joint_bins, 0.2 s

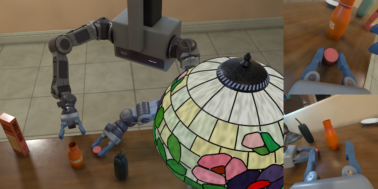R joints 102 17 27 79 -45 21 113, 577 -41 69, 74 67 -7, 67 -74 0, 72. L joints 77 34 87 92 15 34 95, 568 70 19, 82 -36 -45, -40 -92 0, 33. Torso joints 308. Base. Camera 1141 577 983, -66 -35 -67, -46 89 -1

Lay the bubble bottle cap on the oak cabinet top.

128 128 128 128 128 128 128 255 128 128 128 128 127 128 127 169 128 128 128 128
